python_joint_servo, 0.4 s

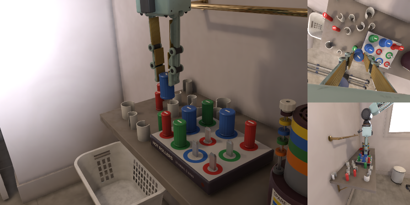R joints 8 55 62 1 62 -20, 1020 -135 198, 1 1 -100, 20 -98 -1, 41. Torso joints 153. Camera 635 -748 439, 44 80 -41, 86 -51 -7
arm.servo_j([0.139, 0.965, 1.088, 0.014, 1.082, -0.352])
arm.gripper.move(0.041)
torso.move(0.153)

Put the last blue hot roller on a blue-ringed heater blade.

arm.servo_j([0.239, 0.961, 1.077, 0.005, 1.102, -0.714])
arm.gripper.move(0.031)
